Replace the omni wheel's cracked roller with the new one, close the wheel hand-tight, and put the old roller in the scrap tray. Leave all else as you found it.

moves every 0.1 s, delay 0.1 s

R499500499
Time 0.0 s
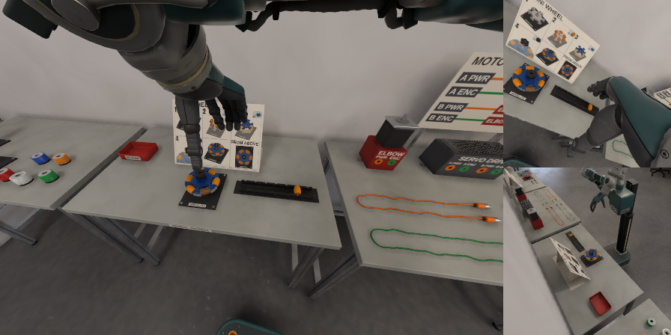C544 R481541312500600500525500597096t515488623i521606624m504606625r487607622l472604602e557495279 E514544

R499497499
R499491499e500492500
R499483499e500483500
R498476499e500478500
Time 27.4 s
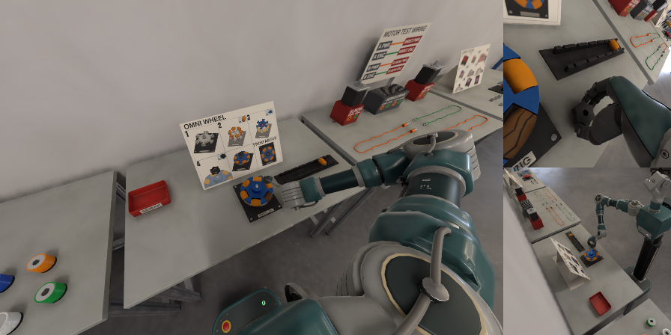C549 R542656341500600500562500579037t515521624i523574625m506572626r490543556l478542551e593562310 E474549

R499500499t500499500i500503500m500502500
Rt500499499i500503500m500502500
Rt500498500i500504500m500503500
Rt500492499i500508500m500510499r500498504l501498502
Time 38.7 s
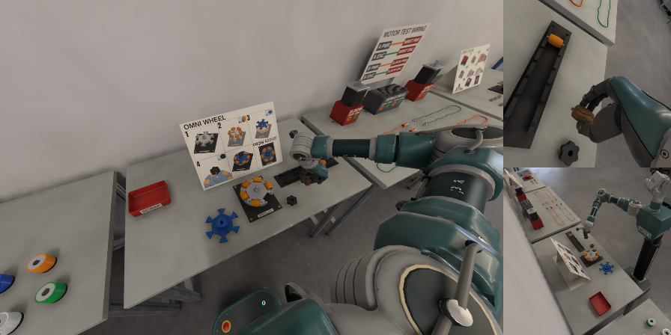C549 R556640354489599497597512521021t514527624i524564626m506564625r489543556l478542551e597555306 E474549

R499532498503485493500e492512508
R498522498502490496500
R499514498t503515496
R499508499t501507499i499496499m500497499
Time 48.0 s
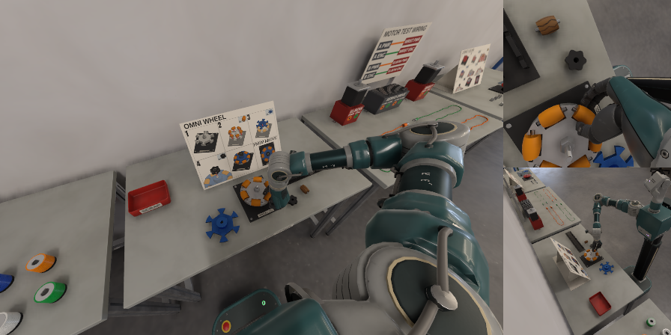C549 R516646339454582534566558451029t515525624i524569625m506569624r490542556l478541551e589559314 E474549

R504491495t500491500i500508500m500508500r500499504l501497503
R507481493500499500500t500487501i500513501m500514501r500497504l501498505
R503469493498494497500r500499505l501499503
R494461495496489493500t500493500l500500502
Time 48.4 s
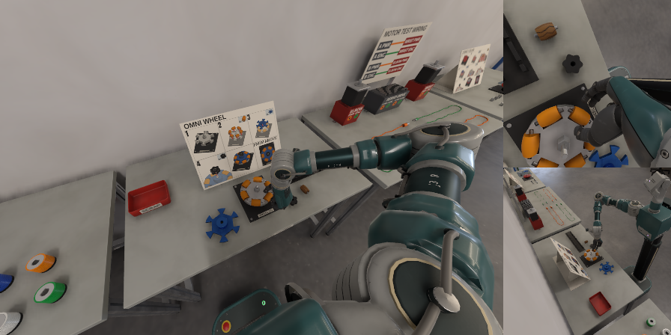C549 R518641337454582533567557452049t515515625i524579626m506579625r490540560l479539555e592558312 E474549

R478462492494485490500r500500504l500500502
R464469487494484489500r500500502e461488533
R455482483495483488500r500500502e446489537
R451492480496483488500r500500502l501500502e437492537
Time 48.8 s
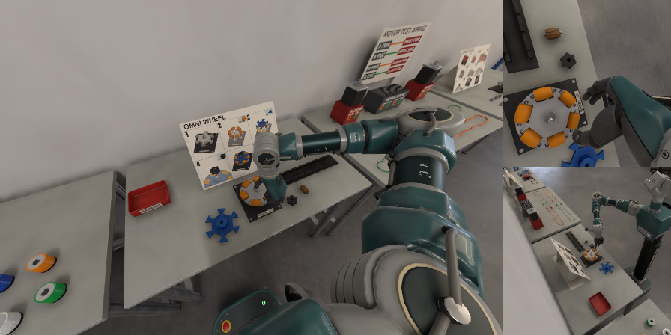C549 R508628333460590518582544464057t515511624i524582626m506583625r490540564l478539557e583554319 E474549

R450498478497483488500e430497532
R450498478498484489500e428498526
R450500478498484489500l500500501
R451504478498483489500
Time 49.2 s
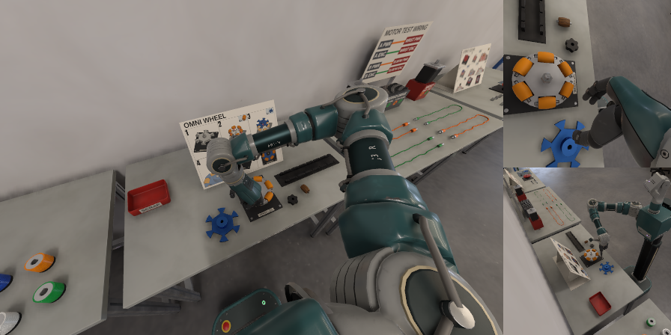C549 R488626324473596505595527484057t515511624i524582626m506583625r490540566l479539559e555551332 E474549

R456516480499483488500
R462526483500484488500
R475536488501484489500
R486539493502485491500
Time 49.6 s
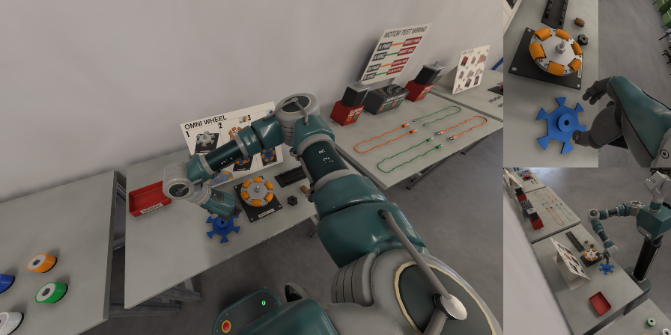C549 R472635317490599499599510507057t515511624i524582626m506583625r490540566l479539560e525556335 E474549

R495533497502489493500
R498524498501492495500
R500513499
hold
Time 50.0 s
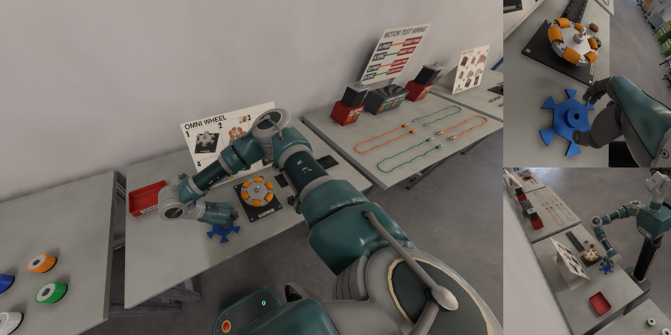C549 R470647316500600499598500522057t515511624i524582626m506583625r490540566l479539560e513564332 E474549

R500499499501500500500
hold
R499500499
R500506499
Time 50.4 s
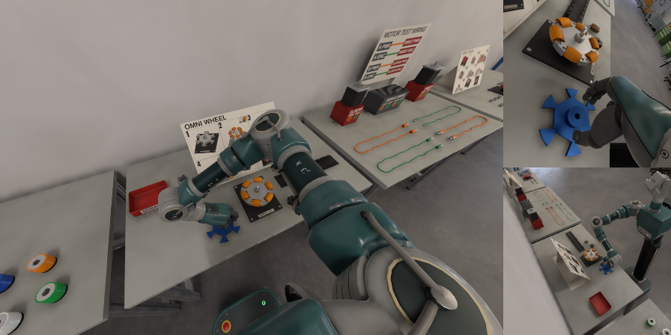C549 R470648316500600500598500522057t515511624i524582626m506583625r490540566l479539560e512564332 E474549

R500512499t500503500i500498499m500497500
R500516499t500509500i500492499m500492500
R500516499t500512500i500488500m500488500
R500511498t500502500i500499500m500499500
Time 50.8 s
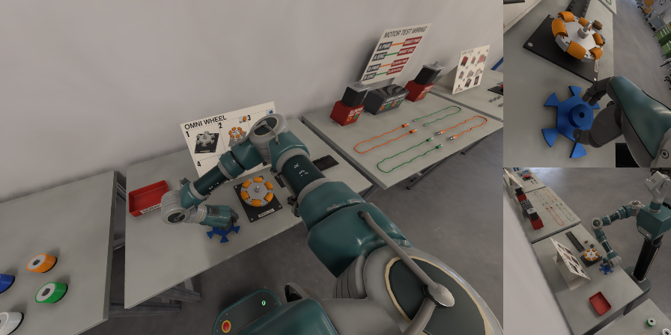C549 R470653316500600500598500522047t515516624i524577625m506578625r490540566l479539560e511567332 E474549

Rt501507499i499497500m500497499r500500498l500500499
Rt501512498i499495499m500496498r500500497l501500497
Rt501518496i499490498m500490497
Rt501515497r500500497
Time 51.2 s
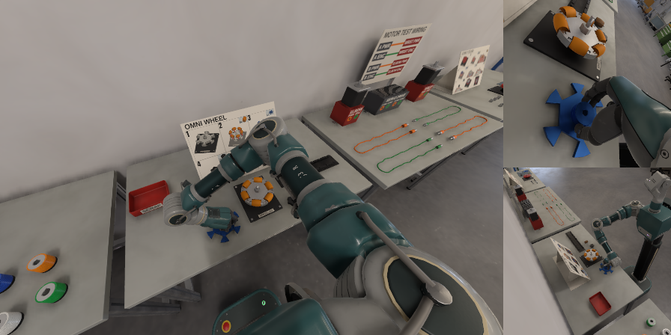C549 R470655316500600500598500522036t515522624i523574625m506573624r490540564l479539558e511569331 E474549

Rt501515497i499490498m500493499r500500497l501500497
hold
Rt501510498i499493499m500496500r500500497
R499497499r500500497l500500498
R499485499500498500500
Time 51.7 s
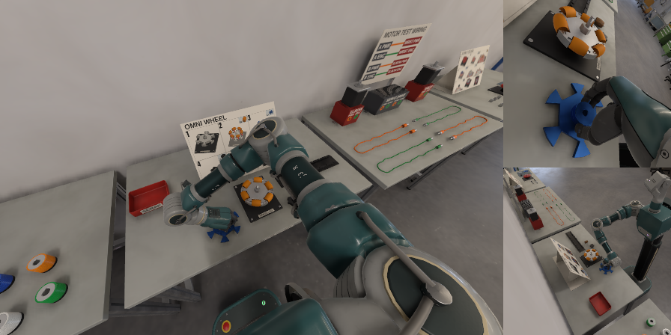C549 R470655316500600500598500522035t515522624i524573625m506572625r491540561l480539555e511569331 E474549

R500470499500497500500r499501497l500501498
R501455500500496500500t501512498e504467505
R503448502500495500500l500501499
R511449510500494500500t501513497i499492498m500495498r500501499l500501499
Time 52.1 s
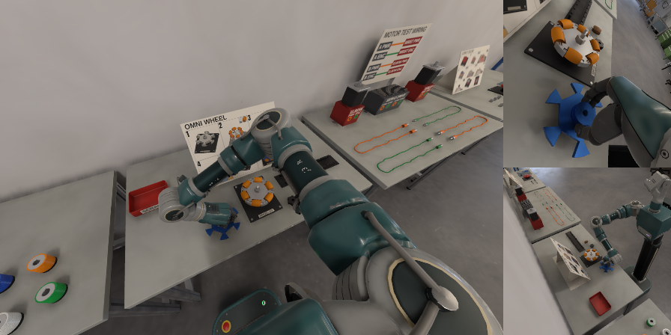C549 R470644316500600500597500525036t515522624i524573625m506572625r490541557l479540552e512561333 E474549

R521457518500494499500t501515497i499491499m500494498e526457504
R531472528500495499500t502516497m500493498r500502499l500501499e537464504
R537485533500495500500i499491498m500494498e543478502
R541495536500494500500
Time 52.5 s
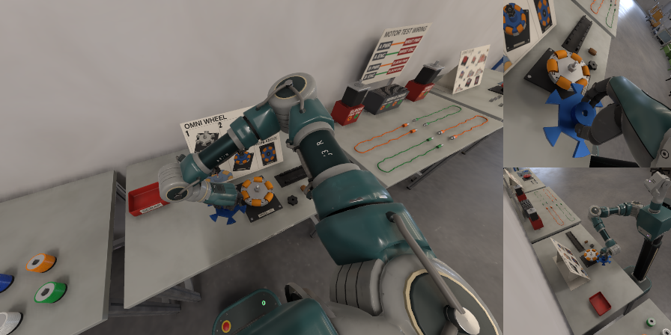C549 R478626323500600500594500534035t515522624i524573626m506572625r490542557l479541551e523544335 E474549

R541498536500494500500
R539501534501494499500
R535504531501495499500
R526508523501496499500e530508496
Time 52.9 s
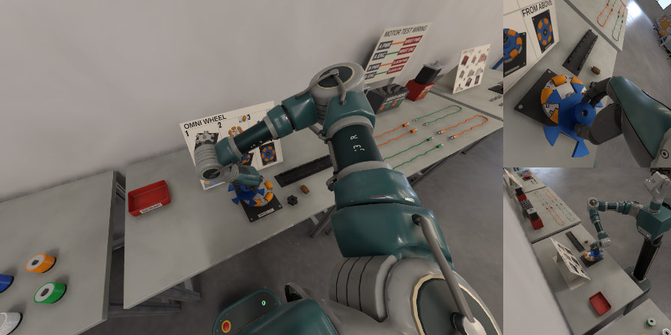C549 R495626338500600499591501541035t516522624i524573625m506571625r490543556l478541551e543541334 E474549

R516510514501497500500e519509498
R507508505
R501502501
hold
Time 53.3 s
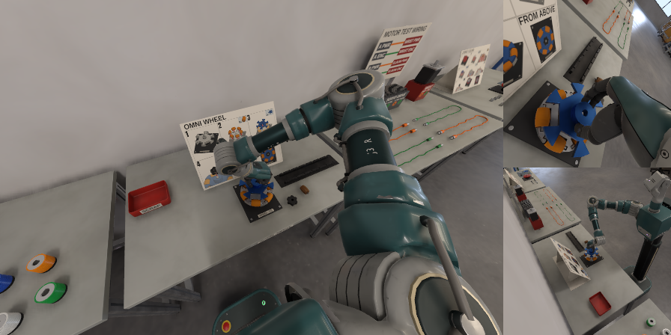C549 R503630346500600500589500545035t516522624i524573625m506571625r490543556l478541551e552544333 E474549

hold
R501504500
R502509501
R501512501
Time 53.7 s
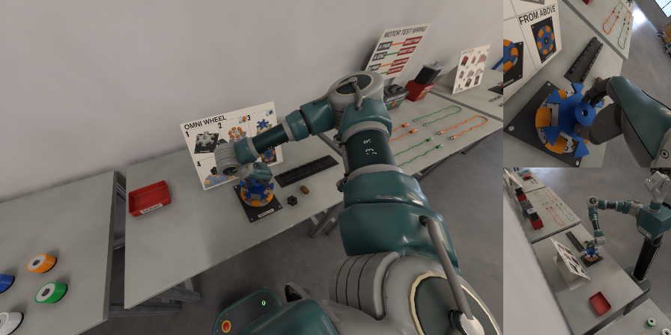C549 R503631346500600500589500545035t516522624i524573625m506571625r490543556l478541551e552544333 E474549

R499511499
R499511498
R500511498t500516496
R500511499
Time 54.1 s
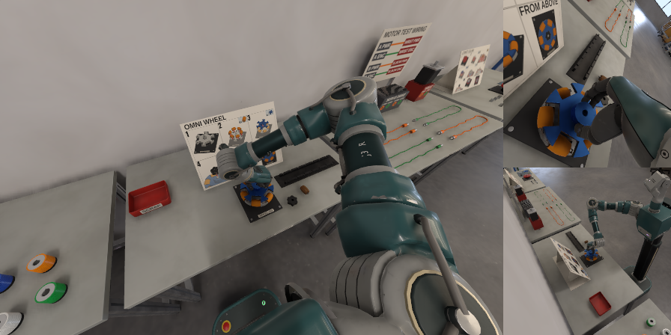C549 R504636346500600500589500545035t516522624i524573625m506571625r490543556l478541551e551547333 E474549

R499510499500500500500
R499506499
hold
hold
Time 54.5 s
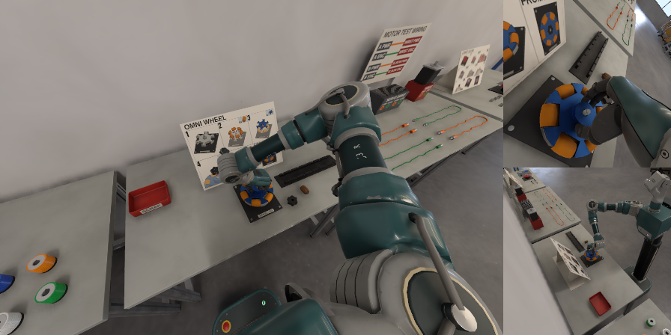C549 R504641346500600500589500545035t515522624i524573625m506572625r490543556l478541551e549550334 E474549

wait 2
Rt501508498i500495499m500497499
Rt501500500i500500501m500499500
Rt500499500i500501500m500501500
Rt500499500i500502500m500502500
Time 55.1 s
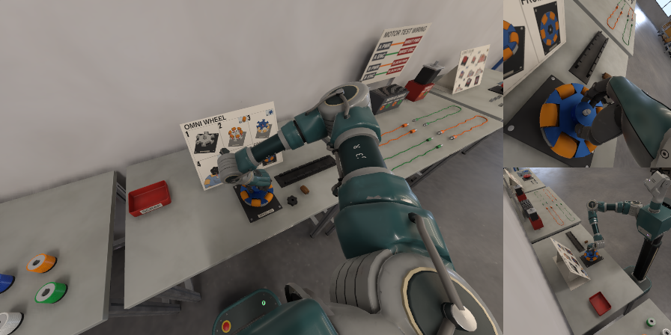C549 R504641346500600500589500545036t515521624i524574625m506572625r490543556l478541551e549550334 E474549

Rt500498500i500502499m500503500
R500497498t500498500i500503500m500503500
R500489499t500491500i500508500m500508500r500500503l500500502
R502480499500499500500m500508500r500499504l500499503
R512475497500495500500l501498506
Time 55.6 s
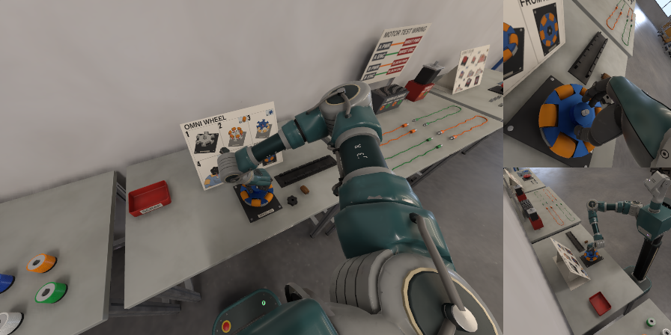C549 R504639346500600500589500545045t515517624i524578625m506577625r490543557l478541551e550549334 E474549

R525476495500491500500i500501500r500498506l500499504
R539483494500488500500r500500504
R547491493500486500500l500500502e562503474
R550498492500486500500r500500502e568515466
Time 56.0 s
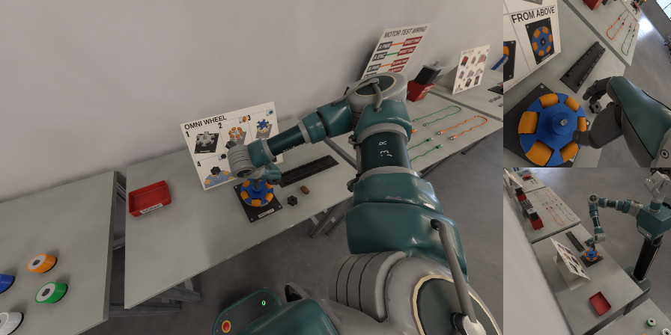C549 R513630345500600500584500555057t515511624i524583625m506583625r490541563l478540556e564543329 E474549

R550503491500486499500e569525458
R546512492500486499500l500500502e561526455
R540524493501486499500r500499501
R526533495501487500500l501500501
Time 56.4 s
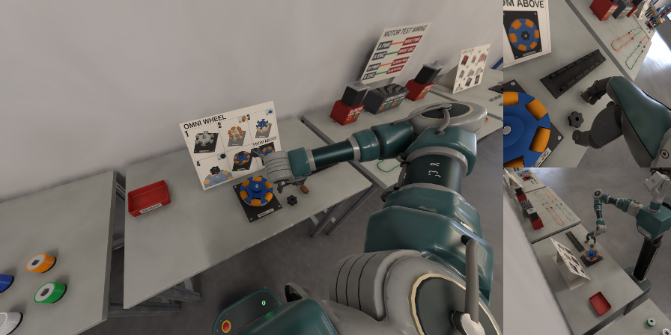C549 R533631342500600499571501571057t515511624i524583625m506583625r490541565l478540558e590551313 E474549

R513537497500488500500
R504533498500491500500e505515493
R501525498500494500500
R500513498500497500500
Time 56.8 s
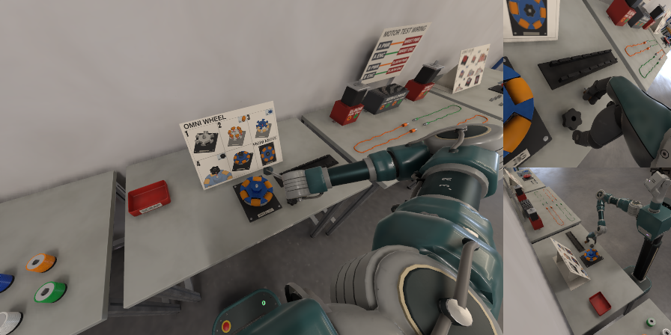C549 R541645342500600500558500582057t515511624i524583625m506583625r490540566l479540559e597557306 E474549

hold
hold
hold
R499506498501499501500
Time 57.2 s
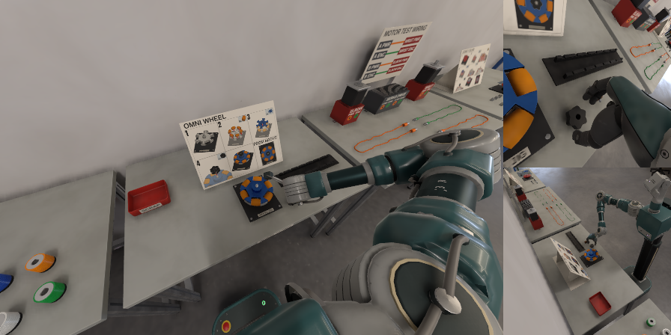C549 R541648341500600500555500583057t515511624i524583625m506583625r490540566l479540559e597558306 E474549

R499513497t500503500i500497500m500498500
R500517497500499500500t500509500i500491500m500492500
R499516498t500512500i500488500m500488500
R499510499t500501500i500499500m500499500
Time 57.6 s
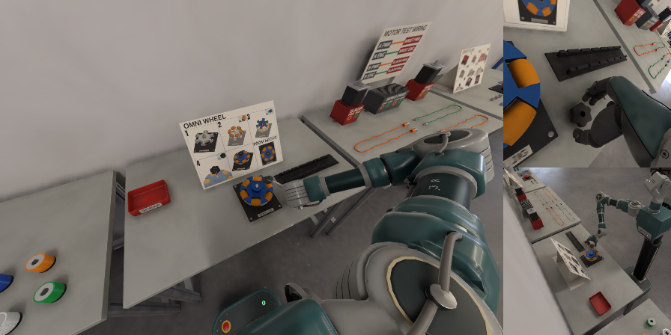C549 R541654341500600500554500584047t515516624i524577625m506578625r490540566l479540559e595559308 E474549

Rt501505500i499498500m500498500
Rt501511498i499495499m500496499r500500497l500500498
Rt501519496i499490498m500491498
Rr500500497l500500497
